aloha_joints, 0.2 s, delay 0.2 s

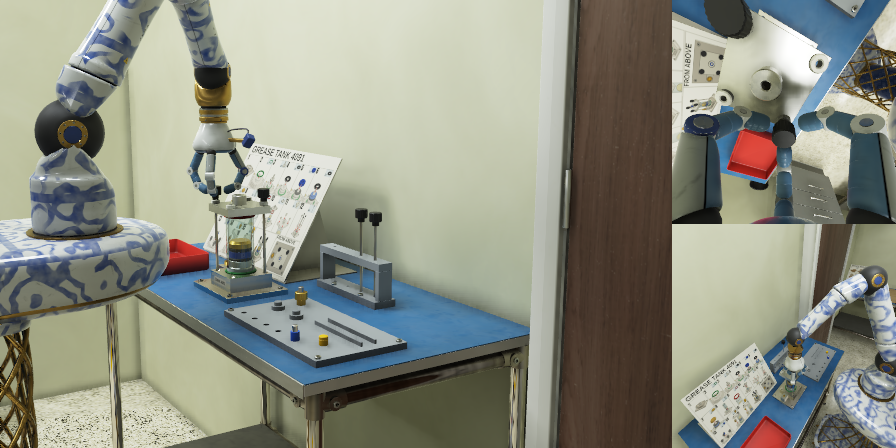R joints 10 25 46 118 -26 47 -125, 401 185 192, 0 -1 -100, -100 7 0, 35, tips 0 -25 132, 22 13 133, -22 13 133. Torso joints 582. Base. Camera -327 -1491 472, 51 84 -19, 85 -52 0
[0.173, 0.442, 0.803, 2.064, -0.445, 0.821, -2.179, 0.24, 0.000, -0.025, 0.132, 0.022, 0.013, 0.133, -0.022, 0.013, 0.133, 0.582, 0.000, 0.000, 0.000]

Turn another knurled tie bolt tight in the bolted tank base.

[0.171, 0.441, 0.801, 2.065, -0.443, 0.819, -2.172, 0.17, 0.000, -0.019, 0.132, 0.018, 0.011, 0.133, -0.019, 0.010, 0.133, 0.582, 0.000, 0.000, 0.000]
